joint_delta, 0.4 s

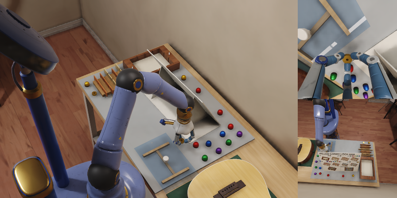R joints -40 40 -33 108 33 41 -32, 493 109 57, 0 1 -100, 94 34 0, 20, tips 0 -17 146, 15 9 146, -16 10 146. Torso joints 533. Base. Camera -175 -678 1441, 36 58 -73, 85 -53 0

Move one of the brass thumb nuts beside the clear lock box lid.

R359483491530503490622485t500511495i489492494m512492493 B500500500
